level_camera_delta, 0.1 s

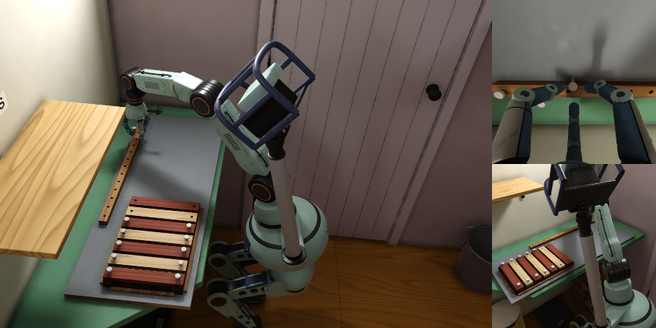R -360 1184 1534, 0 100 -1, -55 -1 -83, 37, tips 0 -26 146, 23 13 147, -23 13 147. Base. Camera 1262, 4 65 76, 100 -6 0

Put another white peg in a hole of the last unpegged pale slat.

R500502501501500500501t500500500i501500500m499500500 B500500500
